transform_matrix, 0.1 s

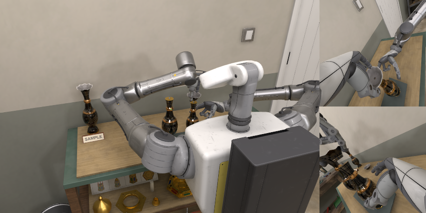R 545 -108 920, -32 87 -38, 94 34 0, 85, tips 10 0 134, 25 102 136, 7 101 135, -11 44 71. L 528 -68 1056, 0 0 -100, -77 64 0, 38, tips 12 -13 134, 17 -86 135, 7 -48 68, -11 -46 60. Base. Camera -467 382 1593, 85 -23 -48, -28 -96 -3
right matrix: -0.127 0.939 -0.318 0.545 0.355 0.343 0.870 -0.108 0.926 -0.002 -0.377 0.920; gripper: 0.085; thumb: 0.010 0.000 0.134; index: 0.025 0.102 0.136; middle: 0.007 0.101 0.135; ring: -0.011 0.044 0.071
left matrix: -0.644 -0.765 0.002 0.528 -0.765 0.644 0.003 -0.068 -0.004 0.000 -1.000 1.056; gripper: 0.038; thumb: 0.012 -0.013 0.134; index: 0.017 -0.086 0.135; middle: 0.007 -0.048 0.068; ring: -0.011 -0.046 0.060
base: 0.000 0.000 0.000

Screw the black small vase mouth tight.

right matrix: -0.127 0.941 -0.315 0.536 0.357 0.340 0.870 -0.084 0.925 -0.002 -0.379 0.910; thumb: 0.010 0.001 0.134; middle: 0.007 0.102 0.135; ring: -0.010 0.044 0.071
left matrix: -0.644 -0.765 0.002 0.529 -0.765 0.644 0.002 -0.068 -0.003 0.000 -1.000 1.056; gripper: 0.023; thumb: 0.010 -0.025 0.133; index: 0.017 -0.076 0.134
